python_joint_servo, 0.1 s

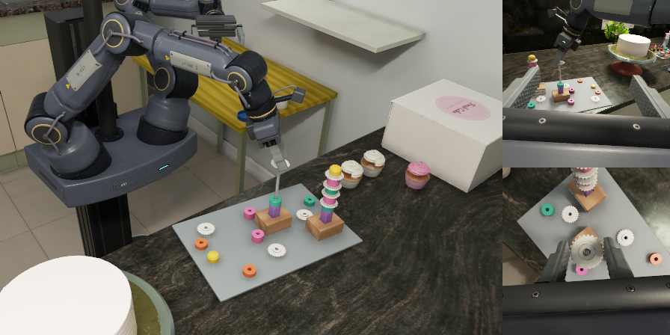R joints -50 57 -46 53 29 66 152, 610 91 206, 31 28 -91, 67 -74 0, 42. L joints 3 -60 -17 137 46 53 100, 249 215 352, 82 -56 -7, -57 -82 -1, 110. Torso joints 532. Camera 1161 -596 786, -56 60 -57, 70 71 6
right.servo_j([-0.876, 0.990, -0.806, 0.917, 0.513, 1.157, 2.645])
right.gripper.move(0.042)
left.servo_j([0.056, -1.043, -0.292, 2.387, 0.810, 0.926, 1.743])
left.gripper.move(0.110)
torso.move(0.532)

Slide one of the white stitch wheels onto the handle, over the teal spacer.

right.servo_j([-0.866, 1.012, -0.806, 0.888, 0.507, 1.187, 2.656])
right.gripper.move(0.032)
